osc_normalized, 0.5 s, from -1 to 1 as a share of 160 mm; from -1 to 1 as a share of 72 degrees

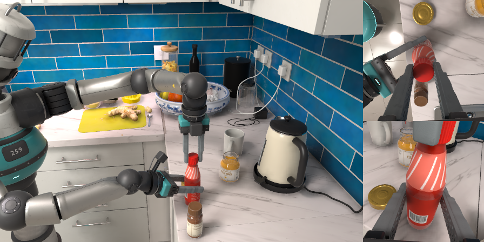R 474 337 980, 36 84 -40, 92 -39 2, 49. L 471 330 1082, 0 0 -100, 67 74 0, 30. Camera 874 -238 1562, -55 70 -45, 79 62 0

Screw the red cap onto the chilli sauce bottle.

[0.000, 0.000, 0.000, 0.000, 0.000, 0.000, 0.03, -0.001, -0.003, -0.035, 0.006, -0.001, -0.593, 1.00]
